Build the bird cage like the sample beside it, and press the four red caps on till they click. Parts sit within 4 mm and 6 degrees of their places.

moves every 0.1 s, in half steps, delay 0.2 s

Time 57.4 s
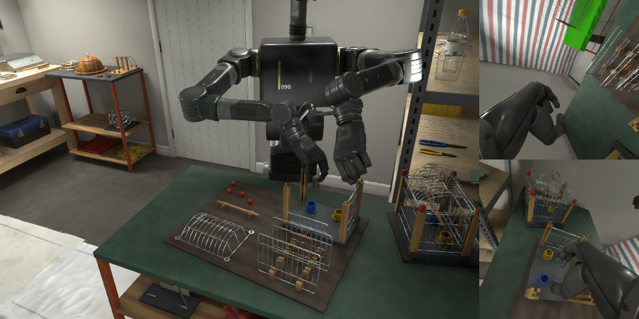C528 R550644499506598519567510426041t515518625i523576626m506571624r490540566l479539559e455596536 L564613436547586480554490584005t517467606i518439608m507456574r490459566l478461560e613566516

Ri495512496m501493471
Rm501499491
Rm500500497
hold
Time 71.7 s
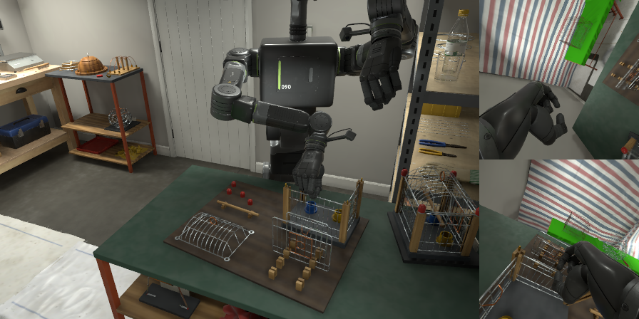C528 R546649472508597477445485418000t518536606i520554608m507545563r490543557l478541552e480592527 L572567434535592480567491574005t517467606i518439608m507456574r490459566l478461560e609550520

R455496417524498490500m500500504r499500503l501498503 L553526487513530521500
R456504414524498490500m500500503r499500502l501498503 L540528488511524517500
R459504424520498490500r500500502l501499503 L530528490509518511500
R465506432518498490500r500500502l500500502 L519528494505514507500e449492502
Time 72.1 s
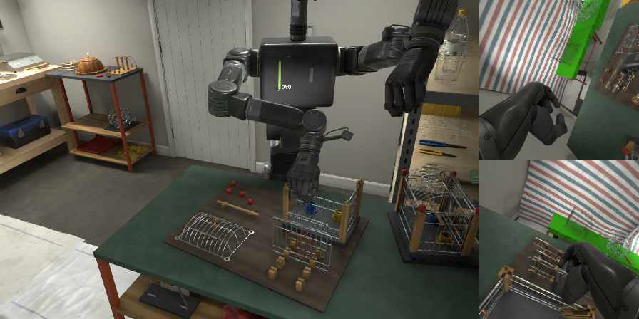C528 R541645462512599488445497416004t518533606i518561608m507543572r490542562l478540556e478589527 L584572432515597483583497555005t517467606i518439608m507456574r490459566l478461560e613554519

R466510440517500493500 L512526497502508504500e479498496
R473516451513500495500m500501501r500499501l500500501 L507522497501504502500e511508495
R484520468509500496500 L501516497503502501500
R490516482r500499501
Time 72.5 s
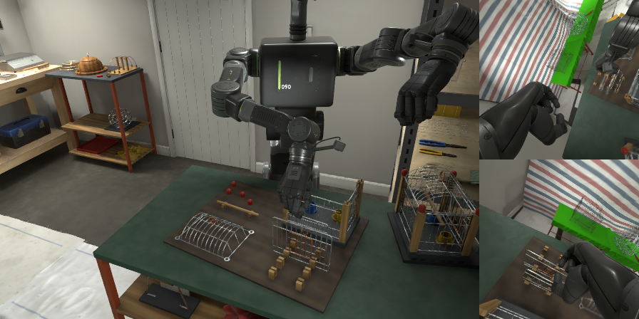C528 R534646448518598502446511416004t518533606i518561608m507543573r490542565l479539559e482589526 L589577431507599486589500546005t517467606i518439608m507456574r490459566l478461560e604553519

R495510493r500499501
hold
hold
hold
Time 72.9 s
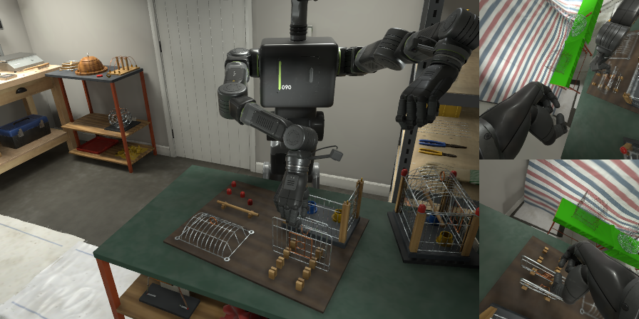C528 R532649444520598506447516417004t518533606i518561608m507544574r490541566l479539559e486591526 L590580431507599486589500546005t517467606i518439608m507456574r490459566l478461560e606554518

R498510496
R498520496500498500500
R497528497
R497528499
